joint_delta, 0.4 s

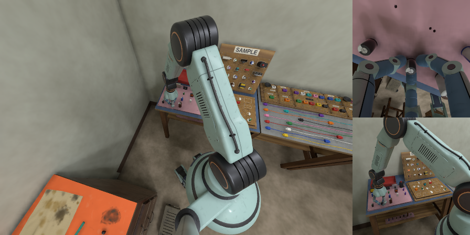R joints 7 43 100 2 29 128, 485 -67 14, 0 0 -100, -74 -68 0, 18, tips 0 -17 147, 15 9 147, -15 9 147. Torso joints 268. Base. Head -32 61. Camera 29 175 728, 41 -26 -87, -53 -85 0

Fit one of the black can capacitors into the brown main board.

R500500500500500499482t500504500i495497499m505497499 E500499
